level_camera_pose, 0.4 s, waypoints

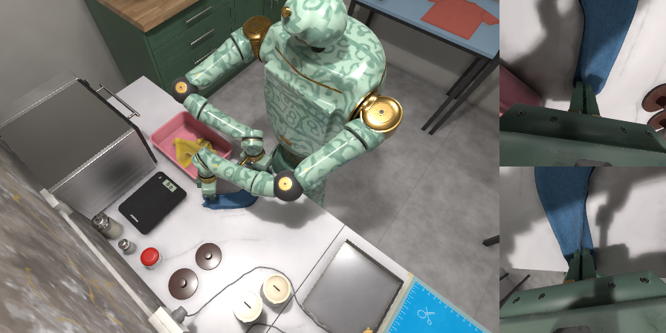R 35 1002 534, 13 98 -12, -83 17 53, 3. L -144 1002 438, 1 98 -18, 6 -18 -98, 3. Base. Camera 1026, 0 87 49, 100 0 0
R509751384513598488417517553003 L464750359501598482506482402003 B500500500

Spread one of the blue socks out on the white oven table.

R508750384513598488417517553026 L464750361501598482507482402026
